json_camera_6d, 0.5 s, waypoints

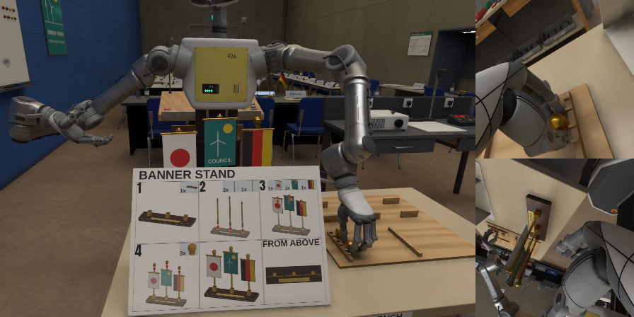R -443 -111 1027, 95 -28 -17, 33 84 44, 104, tips 9 -10 133, 25 112 135, 7 113 135, -11 113 131. L 300 227 872, -2 95 31, -36 -29 89, 25, tips 15 -28 134, 25 -69 135, 6 -70 135, -11 -70 131. Base. Camera 509, 2 -95 -31
{"right": {"position": [-0.443, -0.111, 1.027], "rotation": [-0.024, 0.470, -0.882, 0.326, 0.838, 0.437], "gripper": 0.104, "thumb": [0.009, -0.010, 0.133], "index": [0.025, 0.112, 0.135], "middle": [0.007, 0.113, 0.135], "ring": [-0.011, 0.113, 0.131]}, "left": {"position": [0.300, 0.227, 0.872], "rotation": [-0.933, 0.093, -0.349, -0.360, -0.292, 0.886], "gripper": 0.025, "thumb": [0.015, -0.028, 0.134], "index": [0.025, -0.069, 0.135], "middle": [0.006, -0.070, 0.135], "ring": [-0.011, -0.070, 0.131]}, "base": [0.000, 0.000, 0.000]}

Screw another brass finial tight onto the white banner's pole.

{"right": {"position": [-0.443, -0.111, 1.027], "rotation": [-0.023, 0.470, -0.882, 0.326, 0.838, 0.438], "gripper": 0.104, "thumb": [0.009, -0.010, 0.133], "index": [0.025, 0.112, 0.135], "middle": [0.007, 0.113, 0.135], "ring": [-0.011, 0.113, 0.131]}, "left": {"position": [0.300, 0.227, 0.872], "rotation": [-0.933, 0.093, -0.349, -0.360, -0.292, 0.886], "gripper": 0.005, "thumb": [0.015, -0.035, 0.133], "index": [0.024, -0.063, 0.135], "middle": [0.006, -0.065, 0.135], "ring": [-0.011, -0.060, 0.131]}, "base": [0.000, 0.000, 0.000]}
